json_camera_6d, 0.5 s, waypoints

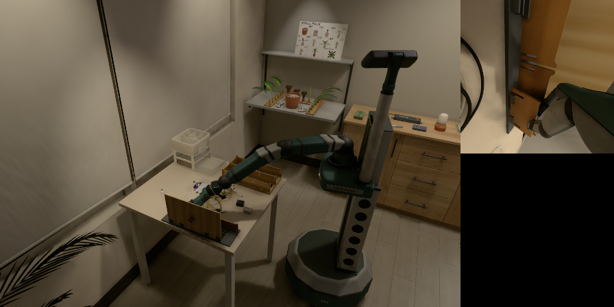R -224 271 1681, -76 24 61, -42 54 -73, 0, tips 15 37 124, 17 52 125, 6 43 72. Base. Camera 1151, 0 -86 -51
{"arm": {"position": [-0.224, 0.271, 1.681], "rotation": [0.502, 0.808, 0.308, -0.421, 0.539, -0.730], "gripper": 0.000, "thumb": [0.015, 0.037, 0.124], "index": [0.017, 0.052, 0.125], "middle": [0.006, 0.043, 0.072]}, "base": [0.000, 0.000, 0.000]}

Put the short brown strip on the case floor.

{"arm": {"position": [-0.224, 0.256, 1.673], "rotation": [0.505, 0.805, 0.312, -0.419, 0.544, -0.727], "gripper": 0.001, "thumb": [0.016, 0.046, 0.121], "index": [0.017, 0.047, 0.123], "middle": [0.007, 0.044, 0.067]}, "base": [0.000, 0.000, 0.001]}
